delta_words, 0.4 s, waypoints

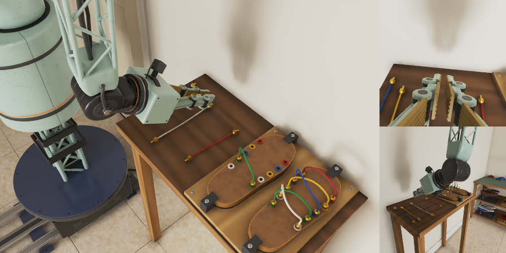R 40 678 694, 67 54 51, 60 1 -80, 9. Base. Camera 760, 0 75 66, 100 0 0

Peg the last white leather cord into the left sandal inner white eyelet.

R left 4 down 24 away 23 tipaway 3 ccw 3 tipright 5 open 1 B501500500
